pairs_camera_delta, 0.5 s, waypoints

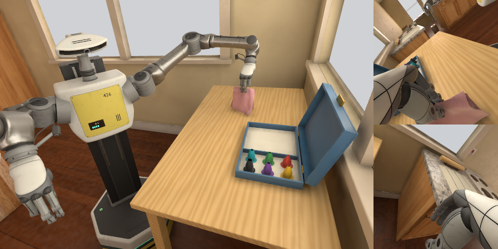R -344 217 542, 10 86 50, 54 38 -75, 36, tips 14 24 134, 25 77 135, 7 77 135, -11 43 72. L 327 -198 1188, 10 86 51, 42 -50 76, 0, tips 16 -37 135, 25 -51 135, 6 -52 136, -11 -46 60. Base. Camera 601, -9 -86 -51

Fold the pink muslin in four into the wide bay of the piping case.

R: position x=+0 y=+0 z=+0 rotation rx=+0.1 ry=+0.1 rz=-0.1 grip=-1 thumb thumb_x=+0 thumb_y=+0 thumb_z=+0 index index_x=+1 index_y=+0 index_z=+1 middle middle_x=+0 middle_y=+1 middle_z=+0 ring ring_x=+0 ring_y=+1 ring_z=+0 | L: position x=-18 y=-19 z=-61 rotation rx=-1.3 ry=-12.7 rz=-7.1 thumb thumb_x=+3 thumb_y=-25 thumb_z=-9 index index_x=-3 index_y=+9 index_z=-4 middle middle_x=+0 middle_y=+10 middle_z=-6 ring ring_x=+0 ring_y=+0 ring_z=+0 | base forward=+0 left=+0 turn_left=+0.0
